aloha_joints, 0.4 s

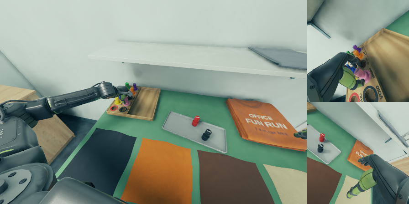R joints 30 126 -19 133 103 -47 34, 342 -358 224, 0 0 -100, 100 0 0, 96, tips 15 -12 123, 21 106 124, 4 106 125, -13 107 122, -28 104 102. L joints 69 71 -76 110 39 -58 61, 542 365 68, 21 7 -98, -96 -16 -22, 46, tips 15 -16 124, 24 -77 126, 6 -77 125, -10 -41 62, -21 -39 57. Torso joints 336. Base. Head 18 42. Camera 100 26 512, 71 23 -67, 31 -95 0
[1.203, 1.240, -1.320, 1.913, 0.677, -1.014, 1.062, 0.48, 0.015, -0.016, 0.124, 0.024, -0.077, 0.126, 0.006, -0.077, 0.125, -0.010, -0.041, 0.062, -0.021, -0.039, 0.057, 0.517, 2.198, -0.337, 2.324, 1.791, -0.823, 0.598, 1.00, 0.015, -0.012, 0.123, 0.021, 0.106, 0.124, 0.004, 0.106, 0.125, -0.013, 0.107, 0.122, -0.028, 0.104, 0.102, 0.336, 0.000, 0.000, 0.000, 0.316, 0.732]

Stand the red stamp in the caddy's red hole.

[1.206, 1.262, -1.305, 1.937, 0.674, -0.998, 1.069, 0.47, 0.015, -0.017, 0.124, 0.023, -0.077, 0.126, 0.006, -0.077, 0.125, -0.010, -0.041, 0.064, -0.021, -0.039, 0.059, 0.517, 2.198, -0.337, 2.324, 1.791, -0.823, 0.597, 1.00, 0.015, -0.012, 0.123, 0.021, 0.106, 0.124, 0.004, 0.106, 0.125, -0.013, 0.107, 0.122, -0.028, 0.104, 0.102, 0.336, 0.000, 0.000, 0.000, 0.315, 0.732]
